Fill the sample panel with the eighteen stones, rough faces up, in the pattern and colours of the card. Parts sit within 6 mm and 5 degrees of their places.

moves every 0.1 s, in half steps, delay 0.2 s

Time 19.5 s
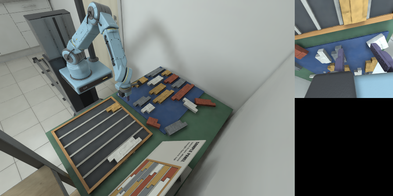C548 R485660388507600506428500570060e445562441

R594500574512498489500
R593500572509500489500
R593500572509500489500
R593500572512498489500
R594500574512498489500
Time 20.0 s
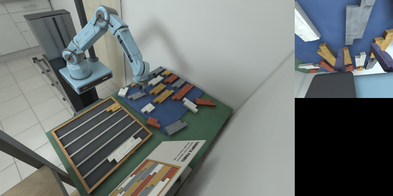C548 R510660408515598515428500569060e452567447

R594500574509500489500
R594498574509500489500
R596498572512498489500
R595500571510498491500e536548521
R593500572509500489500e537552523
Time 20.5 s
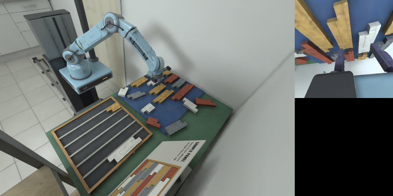C548 R536660428524594526427500569060e460576452

R594500574509500489500e537558520
R595500571508498490500
R585506563506498492500
R567516553506500495500
R545522532504500496500
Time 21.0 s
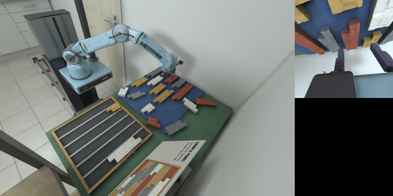C548 R561660448530589533426500568060e471594458

R523526514
R507522502
hold
R500504497
hold
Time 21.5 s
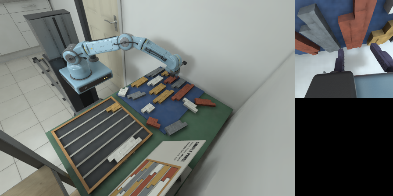C548 R567665453532588535426500568060e474602458

hold
hold
R499512501
R497524503500502500500
R499528501
R500524500
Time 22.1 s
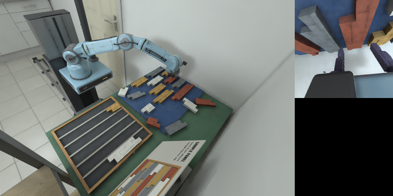C548 R567667453532588535427500568060e474603458

R499520499
R500514500
hold
hold
hold
